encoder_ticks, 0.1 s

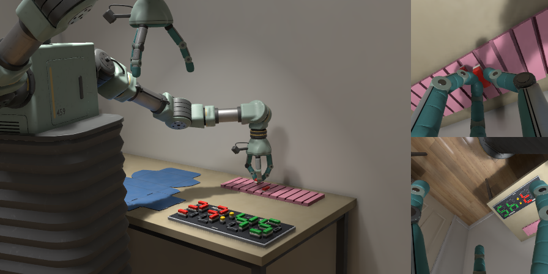R joints 119 23 -78 103 -106 133 129, 382 -66 507, 0 0 -100, 0 100 0, 142, tips 0 -82 147, 71 41 147, -71 41 147. L joints 31 53 -11 57 87 -112 -4, 439 623 56, 0 0 -100, -94 35 0, 5, tips 0 14 145, 4 -7 143, -5 -7 143. Torso joints 457. Base. Camera 898 -1109 590, -35 91 -21, 94 35 -3
3403,2307,1164,3221,838,3558,3514,142,0,-82,147,71,41,147,-71,41,147,2400,2651,1925,2694,3038,778,2002,5,0,14,145,4,-7,143,-5,-7,143,457,0,0,2048

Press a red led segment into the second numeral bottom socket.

3403,2306,1164,3220,838,3558,3514,142,0,-82,147,71,41,147,-71,41,147,2402,2651,1925,2692,3038,778,2001,43,0,-22,118,-30,18,102,28,16,105,457,0,0,2048
